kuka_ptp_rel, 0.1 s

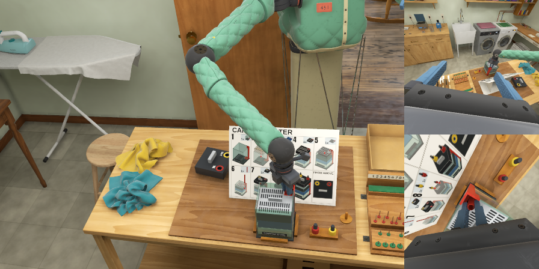R joints 86 45 -102 79 -84 74 -87, 896 -344 170, -5 9 -99, 87 50 0, 15. L joints 67 39 -26 133 -118 90 26, 665 133 705, 75 -51 -43, -61 -78 -14, 110. Torso joints 809. Base. Camera 1973 -524 1394, -76 -6 -64, 3 99 -14

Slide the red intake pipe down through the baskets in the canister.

R: PTP_REL {A1 -0.06, A2 0.01, A3 0.00, A4 -0.03, A5 -0.02, A6 -0.05, A7 -0.04}
R: GRIP(0.0)
